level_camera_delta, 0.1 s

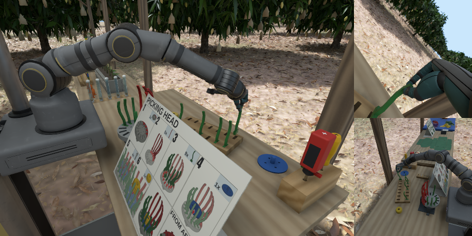R 255 317 703, 22 95 23, 65 -32 69, 0, tips 13 30 105, 14 46 106, 5 36 57. Base. Camera 479, 0 46 89, 100 0 0

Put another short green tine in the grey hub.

R473439496500496500501t501508498i501491497m500500497
